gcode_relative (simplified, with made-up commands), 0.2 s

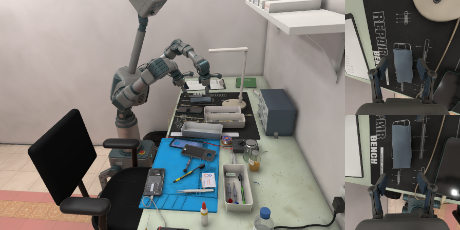R 458 69 85, 37 29 -88, 10 -96 -28, 70. L 604 83 77, 12 33 -93, -2 -94 -34, 70. Base. Camera 663 -1509 746, -18 87 -46, 98 16 -9

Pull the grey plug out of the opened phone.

T1 G91 G1 X0.7 Y-22.4 Z1.7 A-0.4 B0.4 C-2.0 S70.2
T2 G91 G1 X1.5 Y-9.7 Z1.5 A-1.4 B-0.8 C-2.0 S69.5
